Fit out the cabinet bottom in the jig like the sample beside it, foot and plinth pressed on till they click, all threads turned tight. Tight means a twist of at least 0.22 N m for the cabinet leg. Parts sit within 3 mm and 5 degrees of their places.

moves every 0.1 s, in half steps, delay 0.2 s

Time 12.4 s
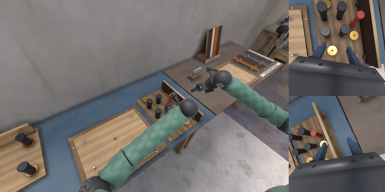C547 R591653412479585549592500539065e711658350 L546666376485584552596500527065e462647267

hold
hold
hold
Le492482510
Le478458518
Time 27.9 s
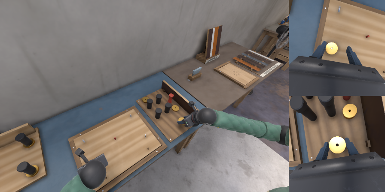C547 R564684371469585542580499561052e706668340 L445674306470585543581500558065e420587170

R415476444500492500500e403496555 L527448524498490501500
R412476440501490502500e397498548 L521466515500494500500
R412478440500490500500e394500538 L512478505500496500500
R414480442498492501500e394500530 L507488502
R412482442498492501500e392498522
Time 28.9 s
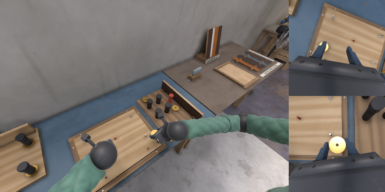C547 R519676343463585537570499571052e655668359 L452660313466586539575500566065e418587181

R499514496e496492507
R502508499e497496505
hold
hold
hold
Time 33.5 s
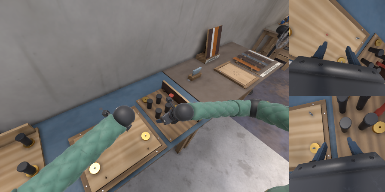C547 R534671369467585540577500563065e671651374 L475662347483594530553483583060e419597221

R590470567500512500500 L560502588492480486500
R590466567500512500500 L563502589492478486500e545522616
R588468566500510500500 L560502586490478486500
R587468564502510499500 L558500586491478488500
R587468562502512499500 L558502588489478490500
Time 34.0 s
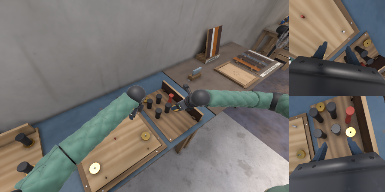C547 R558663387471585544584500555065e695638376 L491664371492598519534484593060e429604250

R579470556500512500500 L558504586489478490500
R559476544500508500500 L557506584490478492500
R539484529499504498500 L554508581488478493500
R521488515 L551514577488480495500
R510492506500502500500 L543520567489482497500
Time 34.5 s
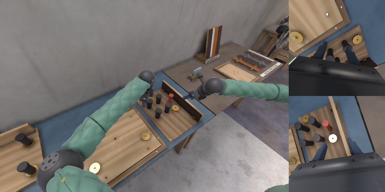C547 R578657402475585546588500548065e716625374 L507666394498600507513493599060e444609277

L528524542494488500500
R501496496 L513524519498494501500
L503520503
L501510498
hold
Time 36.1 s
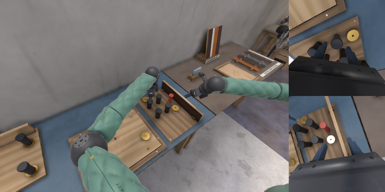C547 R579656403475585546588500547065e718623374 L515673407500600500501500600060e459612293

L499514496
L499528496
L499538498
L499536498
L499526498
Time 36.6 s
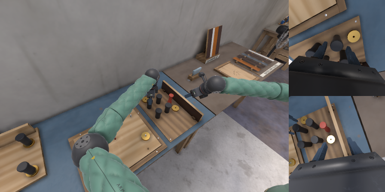C547 R579656403475585546588500547065e718623374 L515678407500600500501500600060e460614293

L501512498
hold
hold
hold
R499496496500500500495 L499496496500500500460
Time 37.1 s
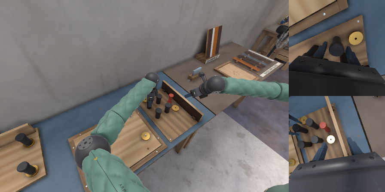C547 R579656403475585546588500547065e718623374 L515683407500600500501500600060e461617292

L499496496500500500460
L499498498500500500460
L499498498500500500490
R499498498501498498500 L499492498500500500490
R495498497502490493500e490496509 L499480496500500500490
R491500496503478487500 L493462489502498499500
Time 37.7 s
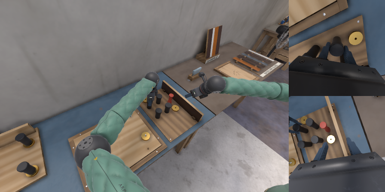C547 R579656403475585546588500547060e718623374 L515683407499600500501500600042e461616293

R484500494505462478500 L482446470502492499500
R477502492505448472500 L465444447499486498500
R475504492504440468500 L449456424499480498500e446488446
R474506495504436468500 L439472409500476500500
R475504492504436470500 L437482403498476501500
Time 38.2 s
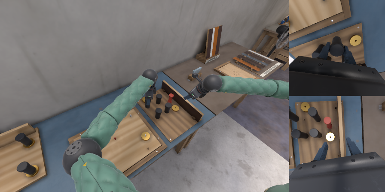C547 R576657403477588541568484572060e714620377 L510673400500600500494500600042e455613287

R476504494504434470500 L437486403498474499500
R476504494504432470500 L437488401500474500500
R476504494503432470500 L435490401500474500500
R476504494503432472500 L437492401498474501500
R475504492502430475500e459484523 L435490403498474499500
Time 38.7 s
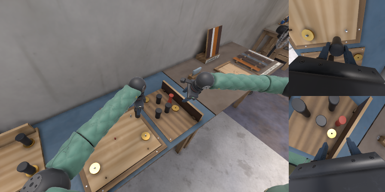C547 R569659402481593532509470595060e706616383 L493669375500600501472499596042e438612264

R475506492502430475500e457482524 L435490401500474500500
R476504494502432477500 L437492403500474500500
R476504494501430479500 L437490403500474500500
R476502494499430480500 L437490403499476498500e475484403
R476504494499430480500 L435490403500476500500e476478401
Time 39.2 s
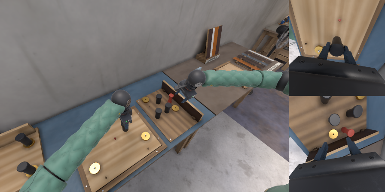C547 R562661401485596522445473579060e698611389 L476667350500600500450499586042e426611236

R476504494499428482500 L435490403500474500500e483480403
R476504494498428484500 L438490405498474501500e487478404
R476506494496428485500 L435492401498474501500e491474401
R476506496496428485500 L437494403500474500500e495472402
R478508493495428487500 L440498406500476500500e498470405
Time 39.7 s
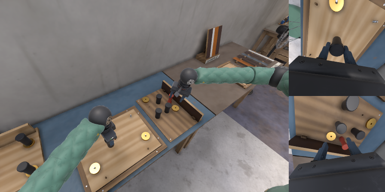C547 R556663400491599513405487529060e688608394 L459665325500600500431500572042e420604208

R478506495495428487500 L441502410500476500500
R478512495493428489500 L451510422500478500500
R478516495494432491500 L470520450500486500500
R483524498494442493500 L487524474498494501500
R490528501497462495500 L496518493
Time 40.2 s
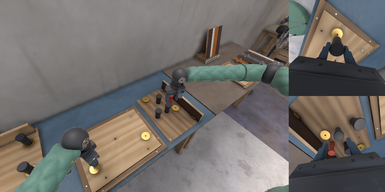C547 R549666399497600503406499465060e678605397 L443667303500600501417500556042e420596181

R498528501497478497500 L502508499
R501518498
R503508497
hold
hold
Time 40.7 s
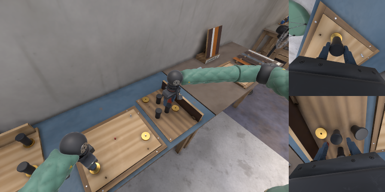C547 R547673398500600500418500442060e673606398 L442671301500600500417500555042e420596178

hold
hold
hold
hold
R504496501 L504496501
R506498500 L507496502
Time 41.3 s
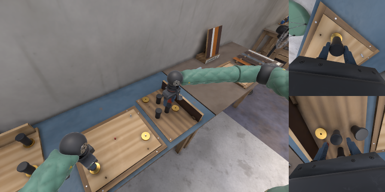C547 R547673398500600500418500443060e673607398 L442671301500600500417500555042e420596178

R506498500
hold
hold
hold
R502506499 L501502498
R502516499 L501508498
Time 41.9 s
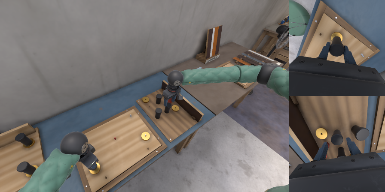C547 R547673399500600500418500443060e674607398 L443671301500600500417500555042e420596178

R502532499 L501512498
R502540499 L502512499
R502538499 L502514499
R502524501 L502512501
R504510499 L502506499
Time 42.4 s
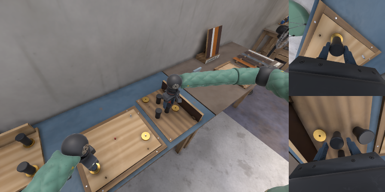C547 R547681399501600500418500443060e673609397 L443675301500600500417500555042e421597178

hold
R502498499
hold
R502498499500500500460
R504496499500500500460
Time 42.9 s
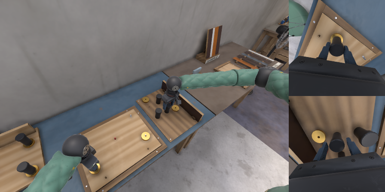C547 R547683399500600500418500443060e673611396 L442676301500600500417500555042e421598179

R504496499501500502460
R502496499501500502490
R502496499500500500490
R502484499500500500490
R502466499
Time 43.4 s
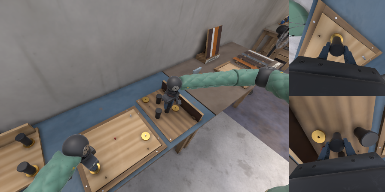C547 R547683399500600500418500443042e673611396 L442676301500600500417500555042e421598179

R499438496500498500500
R496416491500494500500
R483404474500484500500
R469410454500474500500
R454430434500460500500
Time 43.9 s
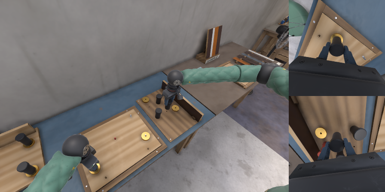C547 R546669397500600500420500440042e673606398 L442676301500600500417500555042e421598178

R444454422500452500500
R439478411499446498500
R437492409500444500500
R436504407498444501500
R437510411498446501500
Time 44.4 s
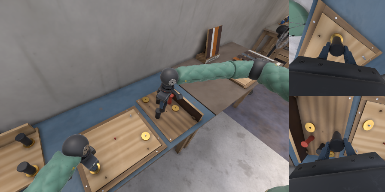C547 R532657378500600501450501413042e658601401 L442676301500600500417500555042e421598179

R437516411500446500500
R437522409501446502500
R443530418501450502500
R452540428500456500500
R469542454500472500500
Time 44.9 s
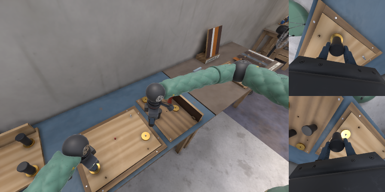C547 R515661355500600500497500400042e635604399 L442676301500600500417500555042e421598179

R488536478498488501500
R500524494499496502500
R504514499
R502504501
hold
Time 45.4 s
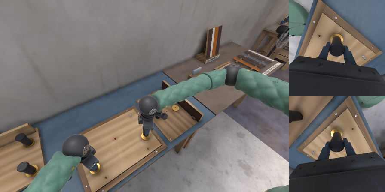C547 R508671347500600500515500401042e625609396 L442676301500600500417500555042e421598179

hold
hold
R502502499
R502508499
R502512499
R502512499
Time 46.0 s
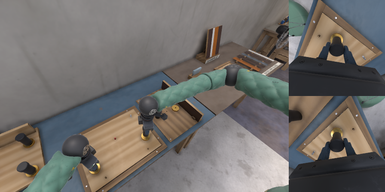C547 R508672347500600500515500401042e625609396 L442676301500600500417500555042e421598179

R502512499
R502512499
hold
hold
R502498499
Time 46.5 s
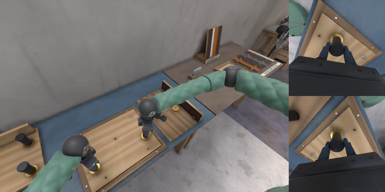C547 R508676347500600500515500401042e625611395 L442676301500600500417500555042e421598179

hold
R502498499500508500500 L502500499500506500500
R502498499500544500500 L502500499500544500500
R502498499500582500500 L502500499500586500500
R502498499500602500500e499546482 L502500499500608500500e495494514
R502498499500608500500 L502500499500614500500
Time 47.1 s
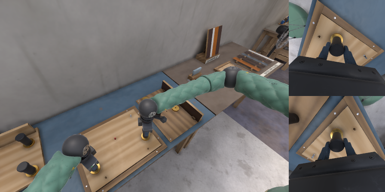C547 R508676347500600500503500400042e625612395 L442676301500600500424500565042e421598179

R502498499500606500500 L502500499500612500500
R502498499500606500500 L502500499500612500500
R504498499500608500500e500548475 L502500499500614500500e497494513
R504498499500610500500 L504500499500616500500
R504498499500608500500 L504500499500614500500
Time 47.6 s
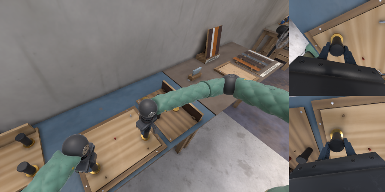C547 R508676347500600500421500439042e627623391 L442676301500600500512500599042e420596179

R504498499500610500500e499552471 L504500499500614500500
R504498499500608500500 L503498497500612500500
R504498499500608500500 L503498497500614500500e495490514
R504498499500608500500 L503498497500614500500
R504498499500606500500e496556460 L503498497500612500500
